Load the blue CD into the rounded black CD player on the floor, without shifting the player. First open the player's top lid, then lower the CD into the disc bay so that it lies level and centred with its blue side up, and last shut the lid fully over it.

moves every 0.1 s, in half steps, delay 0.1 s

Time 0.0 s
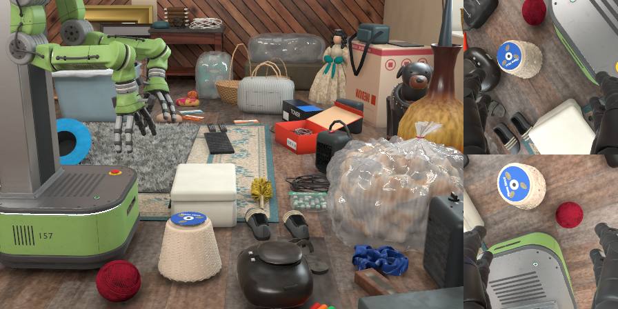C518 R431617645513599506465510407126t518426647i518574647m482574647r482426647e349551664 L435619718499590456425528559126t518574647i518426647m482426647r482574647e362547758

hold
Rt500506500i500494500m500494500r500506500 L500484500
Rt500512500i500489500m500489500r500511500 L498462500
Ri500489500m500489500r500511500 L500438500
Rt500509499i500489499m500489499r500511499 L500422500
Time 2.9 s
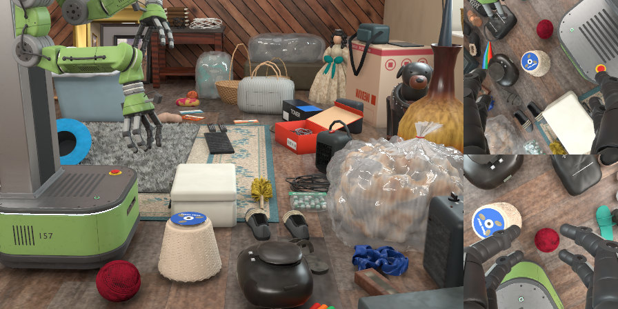C518 R443616624523595477450491414046t518469646i518531647m482531647r482469647e354552663 L435558718499590456425528559126t518574647i518426647m482426647r482574647e365529758

R581444394450520465500
R591426398449516459500
R601408406449512453500
R608392420450504448500
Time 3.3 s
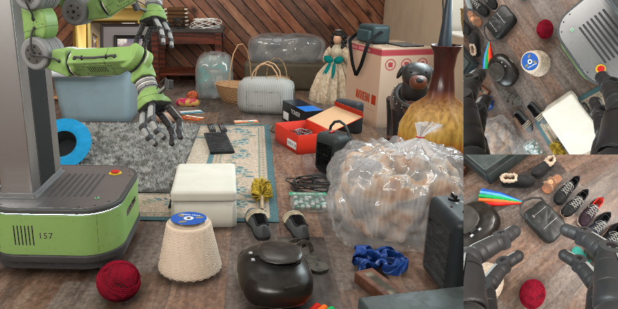C518 R461602601539572443435478427046t518469646i518531647m482531647r482469647e362554660 L435558718499590456425528559126t518574647i518426647m482426647r482574647e365529758

R617376441451494444500
R624368468455484443500
R629366498460472444500
R630374526465462447500
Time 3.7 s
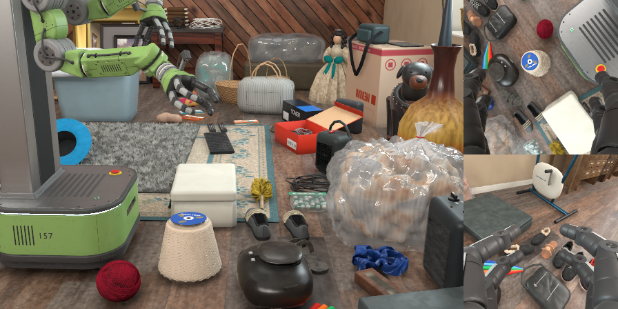C518 R487575590564531429431482430046t518469646i518531647m482531647r482469647e372555657 L435558718499590456425528559126t518574647i518426647m482426647r482574647e365529758

R627386556471452456500
R621404582477442466500
R613428600484436477500
R601458611491432490500
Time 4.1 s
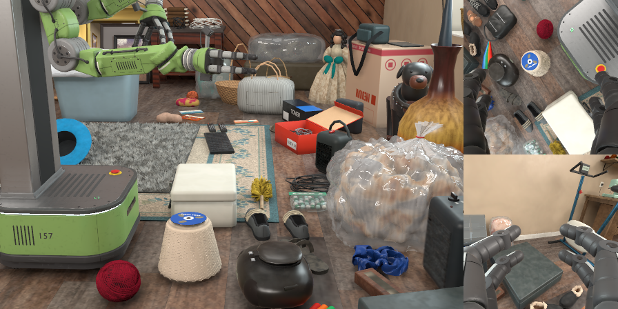C518 R514553603589497454455484412046t518469646i518531647m482531647r482469647e383554654 L435558718499590456425528559126t518574647i518426647m482426647r482574647e365529758

R585488615495432505500
R579512629499426521500
R569534640502422534500
R548562630504428550500
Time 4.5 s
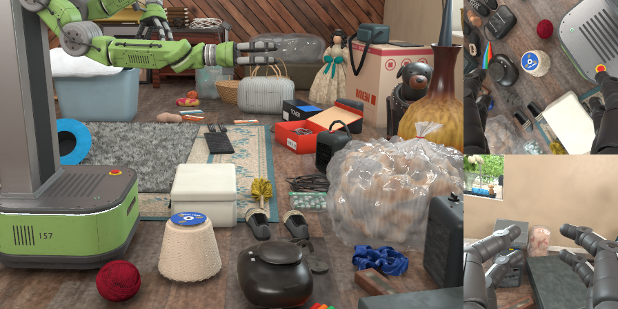C518 R531551623599498490490480403046t518469646i518531647m482531647r482469647e394543651 L435558718499590456425528559126t518574647i518426647m482426647r482574647e365529758

R520584600505444563500
R498586558503462565500
R481580525503478563500
R472574505499488562500
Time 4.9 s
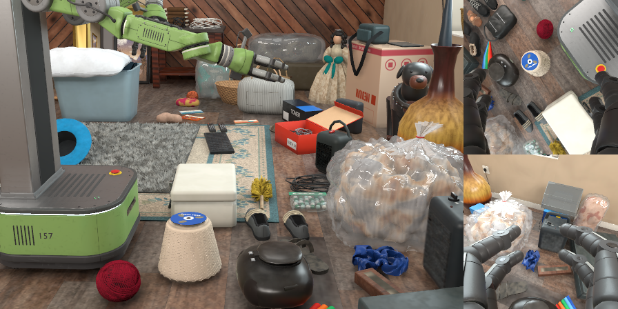C518 R535569641590537524530488405046t518469646i518531647m482531647r482469647e408519647 L435558718499590456425528559126t518574647i518426647m482426647r482574647e365529758

R465566490496496559500
R462556478492504553500
R460546473491508549500
R462534470492510543500
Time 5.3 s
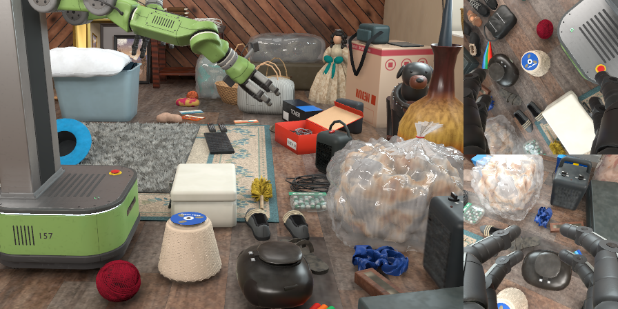C518 R527584639568570523534498406046t518469646i518531647m482531647r482469647e414514645 L435558718499590456425528559126t518574647i518426647m482426647r482574647e365529758

R464526470490510537500
R469518473491510529500
R476510479493508522500
R482506486496506515500
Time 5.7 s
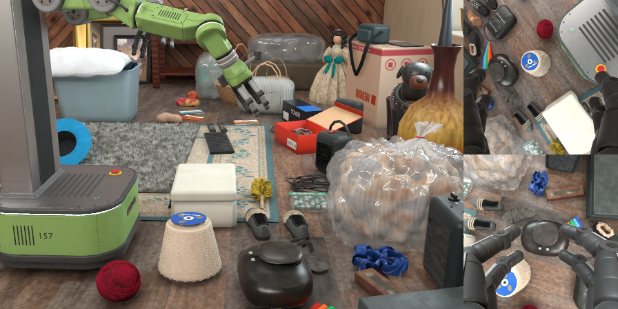C518 R519590632550586514527500404046t518469646i518531647m482531647r482469647e417512644 L435558718499590456425528559126t518574647i518426647m482426647r482574647e365529758

R490502492
R496500499499502502500
hold
hold
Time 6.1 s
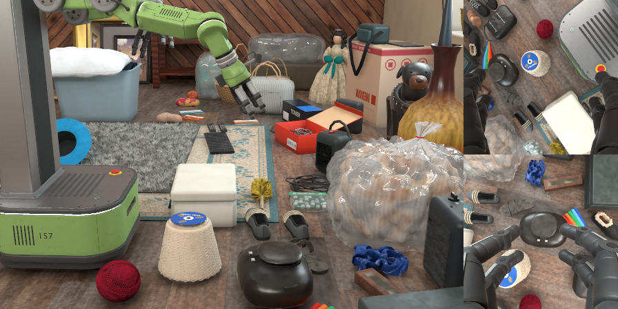C518 R517590630546588512525500403046t518469646i518531647m482531647r482469647e418512644 L435558718499590456425528559126t518574647i518426647m482426647r482574647e365529758

hold
hold
hold
R498496500
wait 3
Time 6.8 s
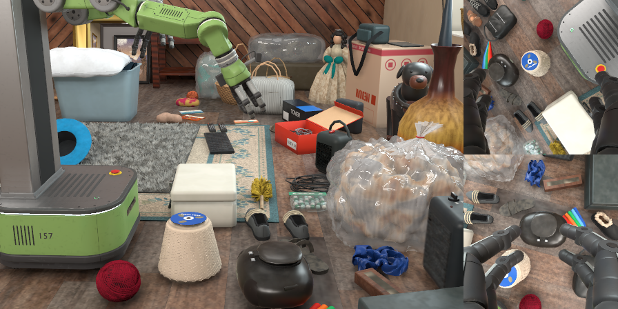C518 R517590630546588512525500403046t518469646i518531647m482531647r482469647e418512644 L435558718499590456425528559126t518574647i518426647m482426647r482574647e365529758

R498500500
R498502500 L498504500
R498508500e500516500 L498510500e500512500
R498516500e500524500 L498516500e502520500
R498524500e500528500 L500522500e502526500
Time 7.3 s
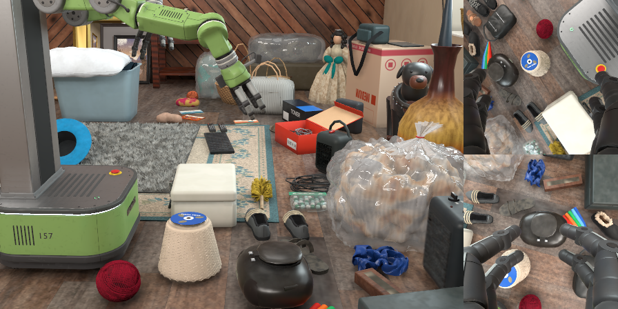C518 R517592630545588512525500403046t518469646i518531647m482531647r482469647e418513644 L435559718499590456425528559126t518574647i518426647m482426647r482574647e365530758

R500526500e502530500 L500528500e502530500
R500534500e502538500 L498536500e500536500
R498540500e502542500 L498542500e500542500
R498546500e502544500 L498548500e500546500
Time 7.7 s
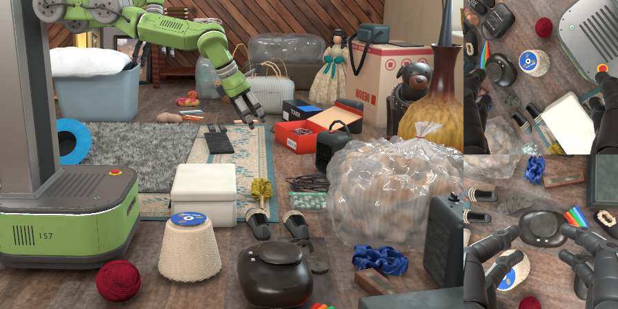C518 R517599630545588512525500403046t518469646i518531647m482531647r482469647e418520644 L435566718499590456425528559126t518574647i518426647m482426647r482574647e365536758

R498552500e502548500 L498552500e498550500
R500550502e502550500 L498552500e498550500
R500550502e502550500 L500550500e500550500
R498544500e502546500 L498546500e500546500
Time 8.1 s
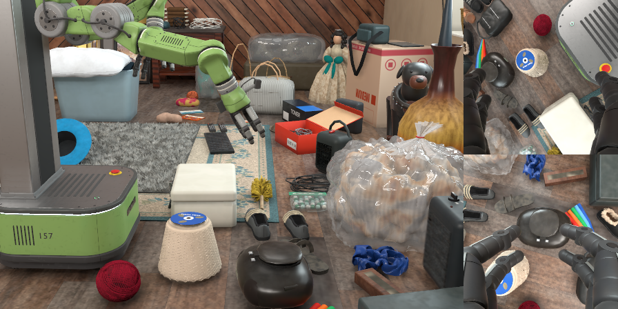C518 R517610631545588512525500403046t518469646i518531647m482531647r482469647e418530644 L435577718499590456425528559126t518574647i518426647m482426647r482574647e365546758

R498540500e500544500 L498542500e500542500
R498540500e502542500 L498540500e500542500
R498544500e502542500 L498542500e500544500
R500540500e502542500 L498540500e500542500
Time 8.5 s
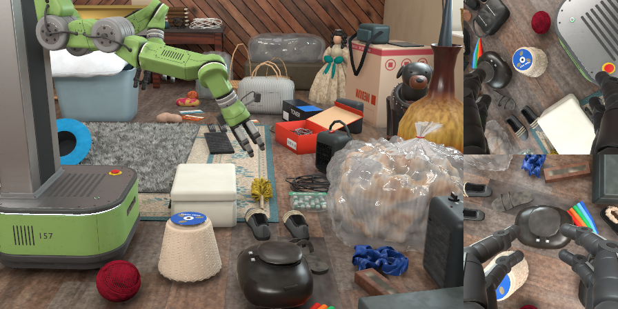C518 R517620631545588512525500403046t518469646i518531647m482531647r482469647e418539644 L435587718499590456425528559126t518574647i518426647m482426647r482574647e365556758

R500540500e502544500 L500542500e500542500
R498538500e500542500 L500540500e502542500
R498538500e500540500 L498540500e500542500
R500536500e502540500 L498538500e500540500
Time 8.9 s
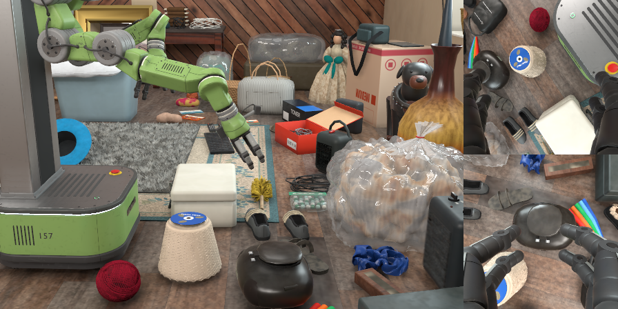C518 R517628630545588512525500403046t518469646i518531647m482531647r482469647e418548644 L435596718499590456425528559126t518574647i518426647m482426647r482574647e365565758

R500538500e502542500 L498538500e500540500
R498542500e502542500 L500542502e500542500
R498542500e502542500 L499544502e500542500
R498540500e500542500 L498542500e500542500
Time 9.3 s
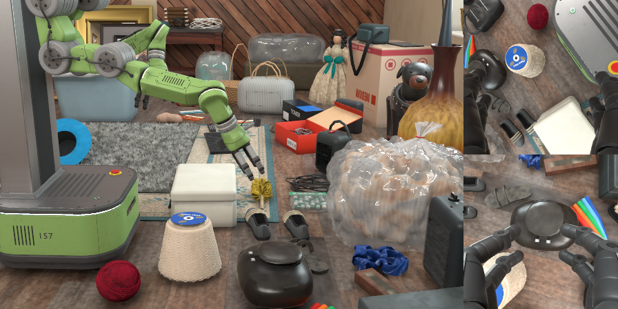C518 R517637630545588512525500403046t518469646i518531647m482531647r482469647e418557644 L435605718499590456425528559126t518574647i518426647m482426647r482574647e365574758

R500538500e500542500 L498538500e500542500
R500538500e502542500 L500538500e502542500
R500538500e502540500 L500538500e502540500
R498538500e500540500 L500540500e500540500
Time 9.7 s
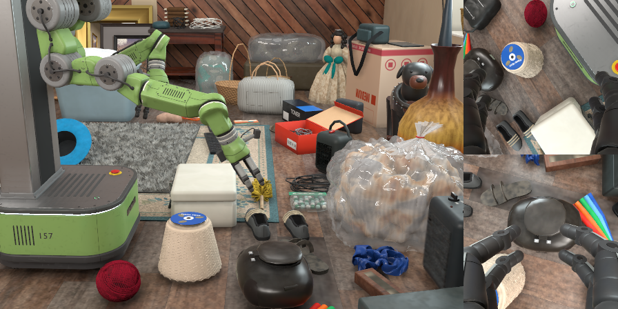C518 R517646630545588512525500403046t518469646i518531647m482531647r482469647e418566644 L435613718499590456425528559126t518574647i518426647m482426647r482574647e365583758

R498538500e500540500 L498540500e500540500
R500536500e500540500 L498538500e500540500
R500536500e502540500 L498536500e500538500
R498536500e502538500 L500538500e500538500
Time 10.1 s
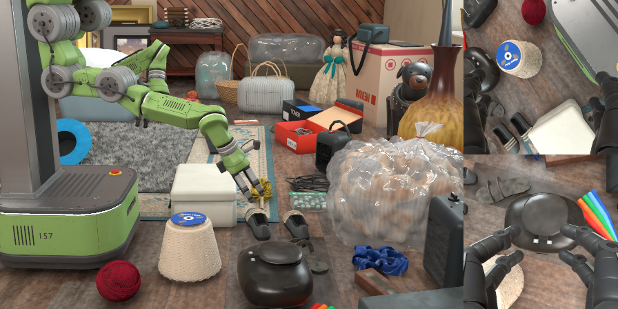C518 R517654630546588512525500403046t518469646i518531647m482531647r482469647e418575644 L435622718499590456425528559126t518574647i518426647m482426647r482574647e365591758

R498536500e500538500 L500538500e500538500
R500536500e502538500 L500536500e500538500
R500536500e502538500 L498536500e500538500
R498538500e502538500 L498538500e500538500
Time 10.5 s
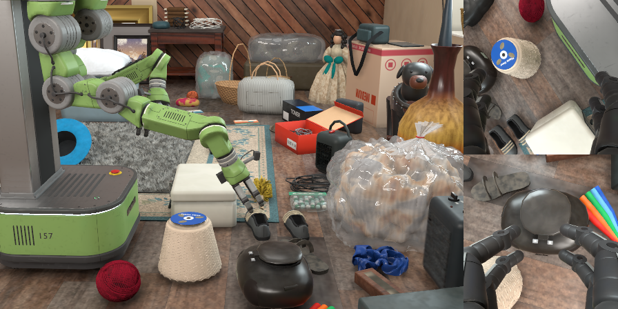C518 R517662630545588512525500403046t518469646i518531647m482531647r482469647e418583644 L435630718499590456425528559126t518574647i518426647m482426647r482574647e365599758

R498536500e500538500 L498536500e500538500
R500536500e500538500 L500536500e500538500
R500534502e502538500 L500536500e500538500
R499536502e500538500 L500538500e500538500
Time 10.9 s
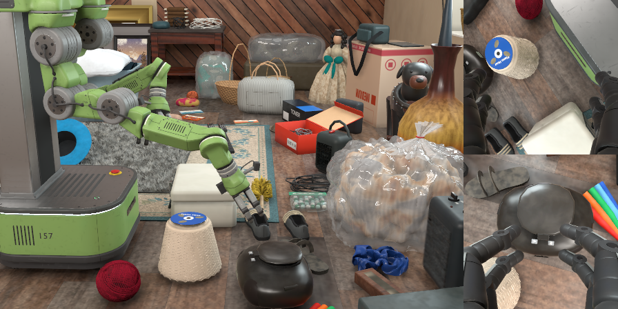C518 R517671630545588512525500403046t518469646i518531647m482531647r482469647e418591644 L435638718499590456425528559126t518574647i518426647m482426647r482574647e365607758

R498534500e500536500 L500536500e500536500
R500532500e502534500 L498534500e500536500
R500532500e502536500 L498532500e500536500
R500536500e502538500 L500536500e500536500
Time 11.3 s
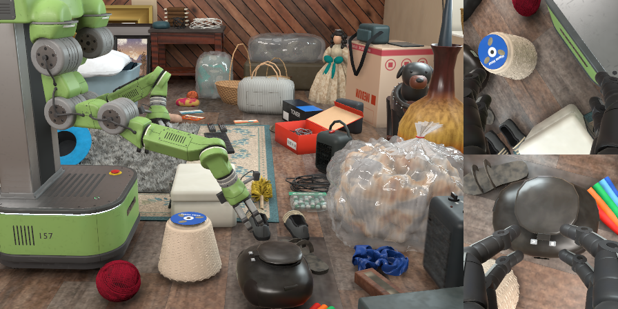C518 R517678631545588512525500403046t518469646i518531647m482531647r482469647e418598644 L435646718499590456425528559126t518574647i518426647m482426647r482574647e365615758

R498536500e502536500 L500536500e500536500
R500532500e500534500 L498534500e500536500
R500530500e500534500 L500530502e500534500
R500526500e500532500 L500528500e502530500
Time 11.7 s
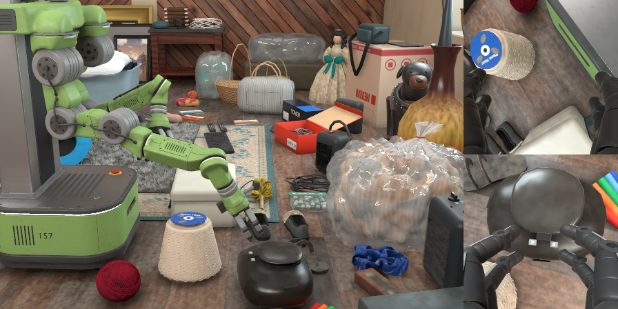C518 R517686631546588512525500403046t518469646i518531647m482531647r482469647e418606644 L435653718499590456425528559126t518574647i518426647m482426647r482574647e365623758

R498522500e498530500 L500522500e502528501
R500514500e498522500 L498516500e502522501
R500508500e500512500 Le502512500
hold
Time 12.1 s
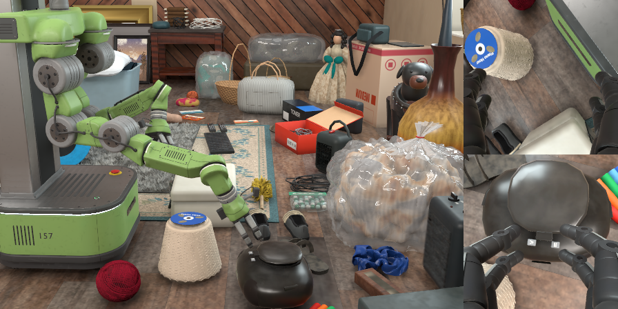C518 R517690631546588512525500403046t518469646i518531647m482531647r482469647e418612644 L435657718499590456425528559126t518574647i518426647m482426647r482574647e365628758

hold
L500502500
hold
hold
R515516501500508500500e513510501
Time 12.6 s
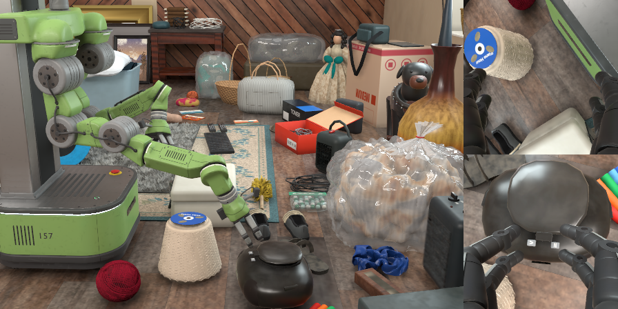C518 R517690631546588512525500403046t518469646i518531647m482531647r482469647e418612644 L435658718498590456425528559126t518574647i518426647m482426647r482574647e365629758

R529532501500516500500
R529536501500516500500
R520528499498512500500
R508528500498508500500
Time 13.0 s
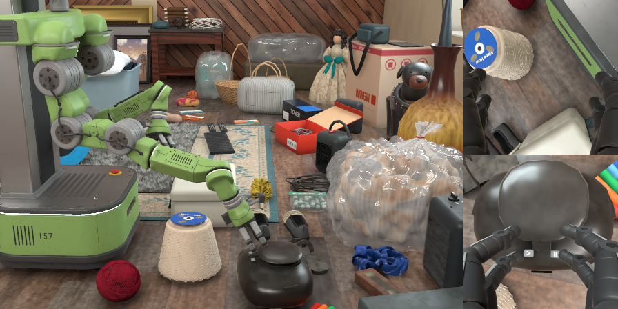C518 R522695630546588508517500401046t518469646i518531647m482531647r482469647e423614644 L435658718499590456425528559126t518574647i518426647m482426647r482574647e365629758

R502524501500504498500
R500516500
hold
hold
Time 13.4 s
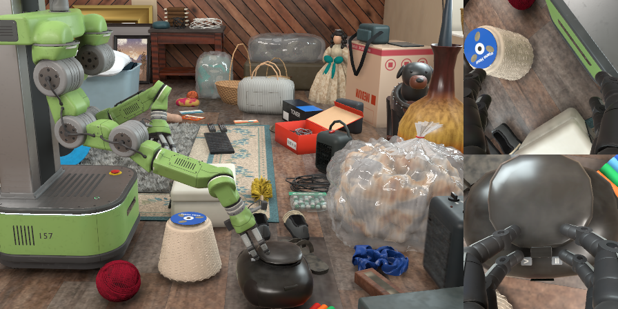C518 R523701630546588506513500401046t518469646i518531647m482531647r482469647e425616644 L435658718499590456425528559126t518574647i518426647m482426647r482574647e365629758

hold
Rt500505500i500494500m500494500r500506500
Rt500511500i500489500m500489500r500511500
Rt500511500i500489500m500489500r500511500
Rt500503500i500494499m500494499r500506499
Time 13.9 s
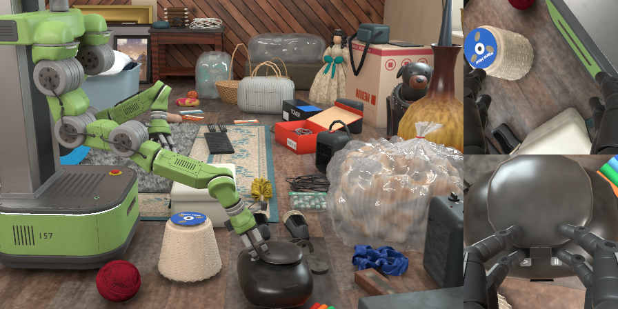C518 R523701630547588506513500401038t518473646i518527647m482527647r482473647e425616644 L435658718499590456425528559126t518574647i518426647m482426647r482574647e365629758

Rt500501500i500498500m500498500r500502500
Rt500501500i500498499m500497499r500503499
Rt500506499i500492498m500491498r500509498
Rt500510497i500487495m500485495r500515495
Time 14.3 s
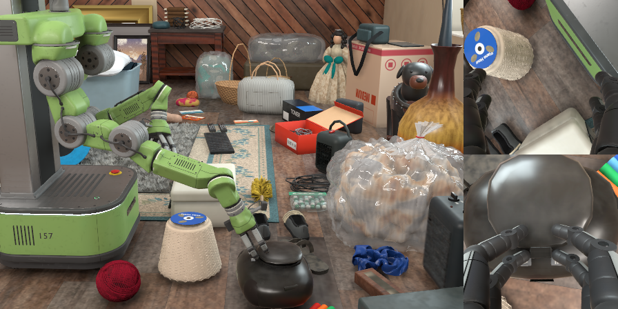C518 R523701630547588506513500401026t518478646i518521646m482522647r482478647e425616644 L435658718499590456425528559126t518574647i518426647m482426647r482574647e365629758

Rt500510496i500486495m500484494r500517494
Rt500506498i500491497m500485495r500515495
Rt500494503i500509504m500498500r500502500
hold
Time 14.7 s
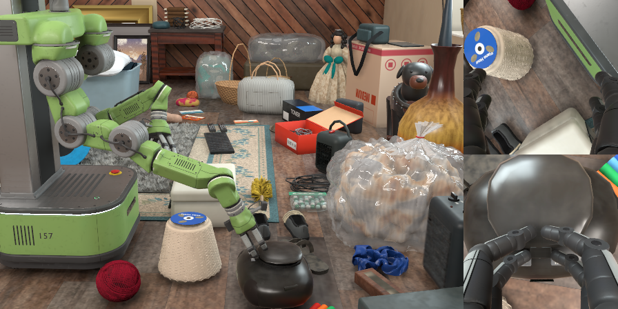C518 R523701630547588506513500401002t518489643i518507642m482520646r482479646e425616644 L435658718499590456425528559126t518574647i518426647m482426647r482574647e365629758

Rr500503500
Rm500497500
Rm500496500r500505500
Rr500505499
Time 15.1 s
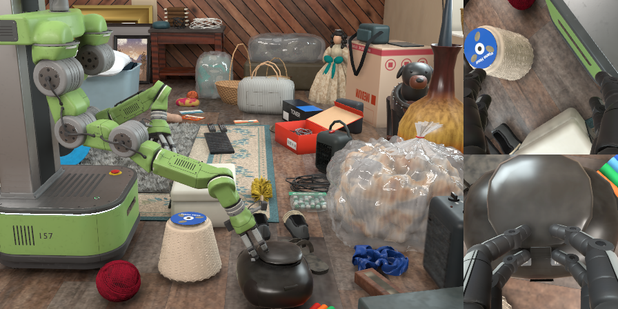C518 R523701630546588506513500401021t518481647i518518646m482521648r482478648e425616644 L435658718499590456425528559126t518574647i518426647m482426647r482574647e365629758

Rm500495499r500506499
R502500500r500506498
Rr500507498
Rm500494498
hold
Rr500508498
Rm500494498r500508497
R502494501r500509497
R502486501m500493498e494504501
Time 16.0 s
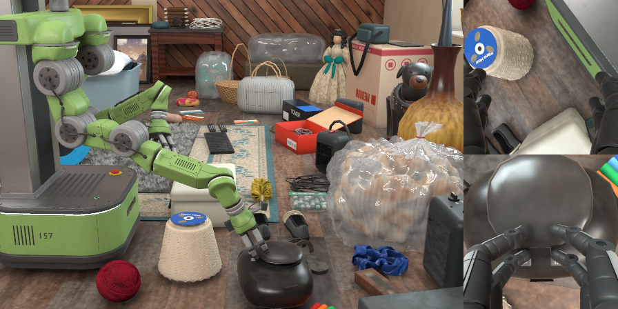C518 R523701630546588506513500401021t518481647i518519646m482521647r482479647e425616644 L435658718499590456425528559126t518574647i518426647m482426647r482574647e365629758

R502478501500500498500r500509497e490506502
R504474501e490506502
R506466501501500496500m500492497r500510497e490506502
R508458500
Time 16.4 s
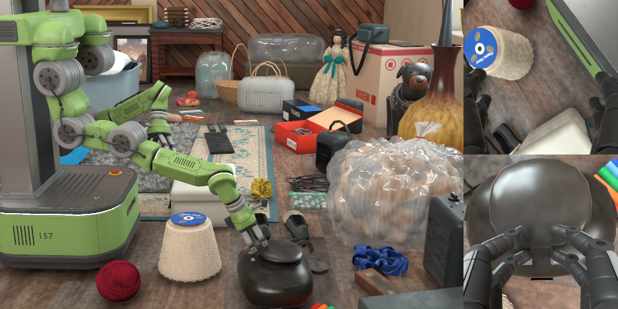C518 R524697630547588506513500401021t518481647i518519646m482521647r482479647e424617644 L435658718499590456425528559126t518574647i518426647m482426647r482574647e365630758

R513450501501500496500m500491497r500510497
R519446502501500496500r500511497
R524446505501500496500
R530444505499500496500m500490497
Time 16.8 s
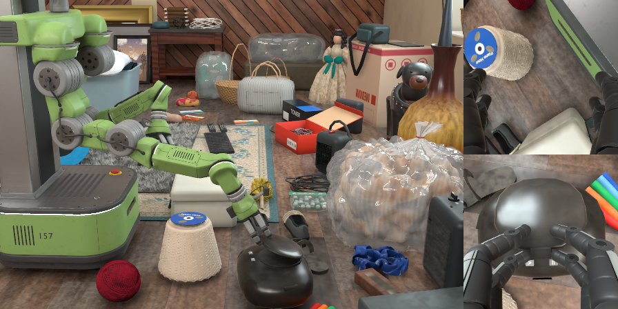C518 R526688631549587507513500401021t518481647i518519646m482521647r482479647e423615644 L435658718499590456425528559126t518574647i518426647m482426647r482574647e366630758

R536444506501500494500
R541448507501500494500r500512497
R547452507501500494500
R551454506501500494500m500489497
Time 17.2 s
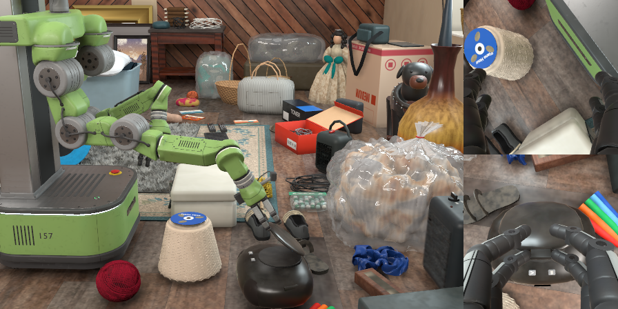C518 R533677632552585507513500401021t518481647i518519646m482521647r482479647e426610644 L435658718499590456425528559126t518574647i518426647m482426647r482574647e366630758

R553462506
R553468508501500496500r500513496
R549474509501500494500m500488497
R545482508
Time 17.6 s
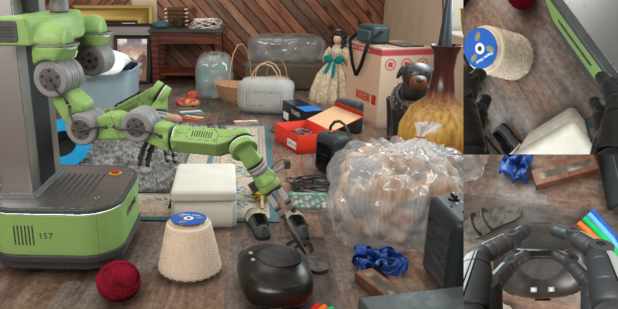C518 R545668633555583507513500401021t518481647i518519646m482521647r482479647e436604644 L435658718499590456425528559126t518574647i518426647m482426647r482574647e366630758

R540486505499500496500r500513496
R534490504499500496500m500487497r500514496
R526494504501500496500
R519496504501500496500
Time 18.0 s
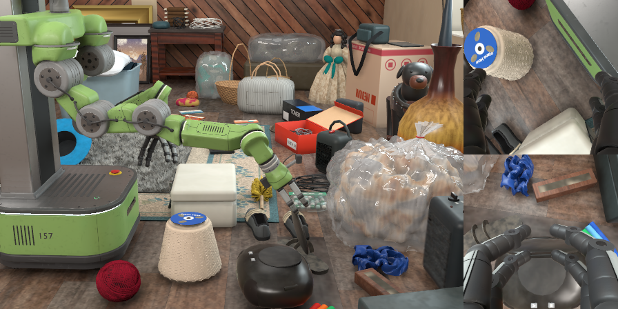C518 R553665634557582507513500401021t518481647i518519646m482521647r482480647e443599644 L435658718499590456425528559126t518574647i518426647m482426647r482574647e365630758

R513498501m500486496
R508500500
Rr500515495
hold
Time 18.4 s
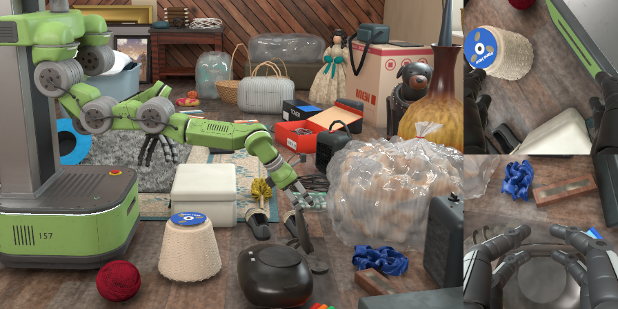C518 R557664635558581508513500401021t518481647i518519646m482520647r482479647e446597643 L435658718499590456425528559126t518574647i518426647m482426647r482574647e365630758

Rm500485495
hold
Rt500497500i500503500m500487495r500514495
Rt500492500i500508500m500494496r500507496
Rt500488500i500512500m500499497r500502496
Rm500501497r500500497
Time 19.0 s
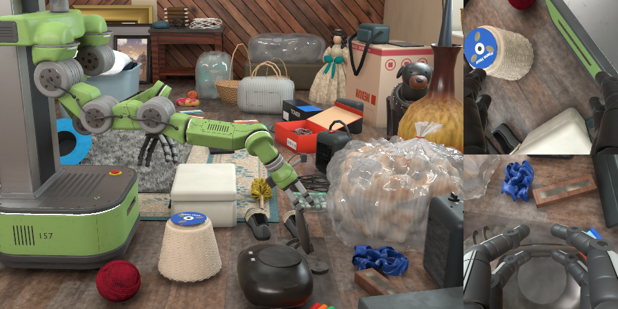C518 R557664635558581508513500401027t518478647i518521647m482521647r482479647e446597643 L435658718499590456425528559126t518574647i518426647m482426647r482574647e365630758

R500498500m500503498r500498498
Rm500504500r500497499
Rm500505501r500496500
Rm500507502r500494502
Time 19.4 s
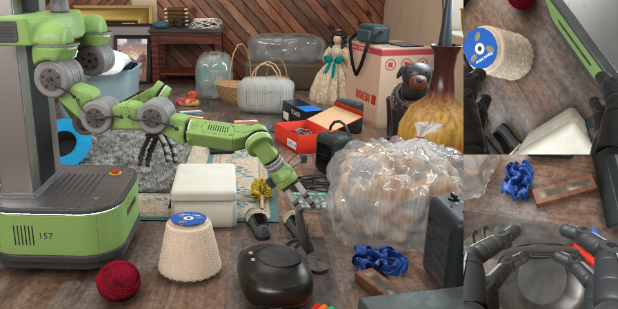C518 R557665635558581508513500401046t518469647i518531647m482523644r482477644e446597643 L435658718499590456425528559126t518574647i518426647m482426647r482574647e365630758

Rm500506502r500494502
Rr500495502
Rr500497501
hold
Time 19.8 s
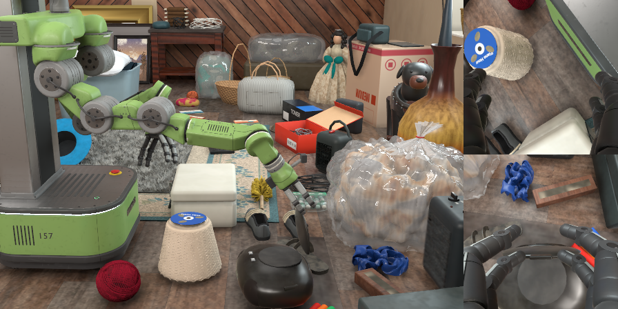C518 R557665635558581508513500401046t518469647i518531647m482530646r482470646e446597643 L435658718499590456425528559126t518574647i518426647m482426647r482574647e365630758

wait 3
R498498500
hold
hold
R473494498t500495500i500505500m500506500r500494500e467536502
R443490495t500489500i500511500m500511500r500489500e435568505
R417492497t500484500i500516500m500516500r500484500e414576509 Le500502500
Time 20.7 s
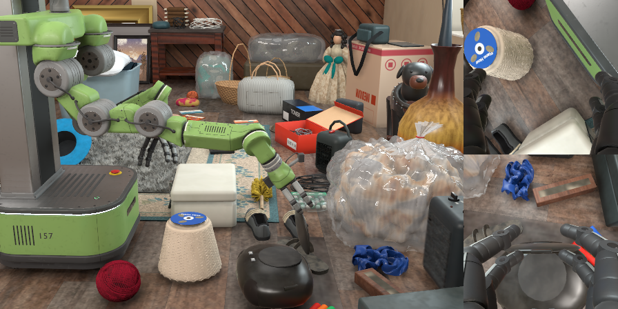C518 R553664634558581508513500401050t518467647i518533647m482533647r482467646e444600644 L435658718498590456425528559126t518574647i518426647m482426647r482574647e365630758

R403492507500500502500t500483500i500518500m500518500r500482500
R396498523499500504500t500482500i500519500m500519500r500481500
R400504539497500505500t500482500i500519500m500519500r500481500
R403510550498502507500t500483500i500519500m500519500r500481500
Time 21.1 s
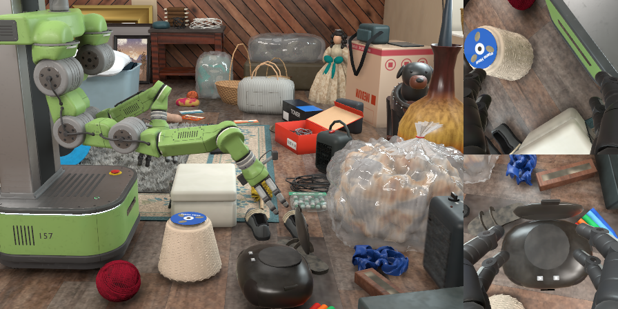C518 R533663637557582507513499401092t518445647i518554647m482554647r482446647e424614647 L435658718498590456425528559126t518574647i518426647m482426647r482574647e366630758

R404512556498502509500t500486500i500517500m500517500r500482500
R407514557t500491500
R406514556498500507500t500493499
R404514552498502509500t500497500i500501500e418528520
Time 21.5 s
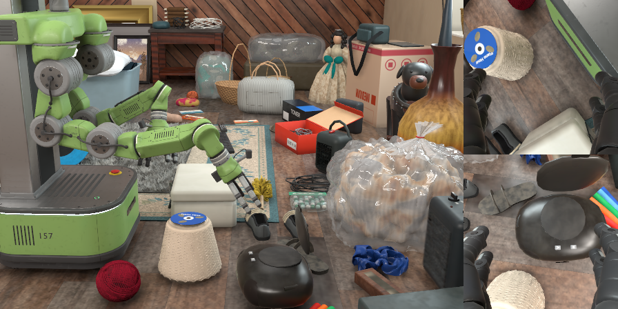C518 R513666648554584505512498401126t518428647i518574647m482573647r482426647e405620653 L435658718498590456425528559126t518574647i518426647m482426647r482574647e366630758

R403514548498502509500t500499500
R400516545498502509500
R399512543498500509500
R401514540500500508500
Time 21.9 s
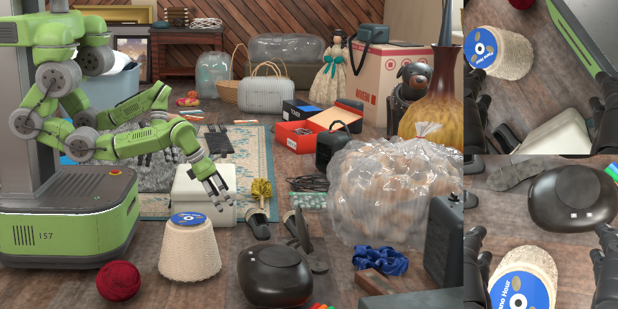C518 R492669658550586502510496401126t518426647i518574647m482574647r482425647e386624657 L435658718498590456425528559126t518574647i518426647m482426647r482574647e366630757

R406514535499502506500
R421512529498502507500
R438510523
R466506512
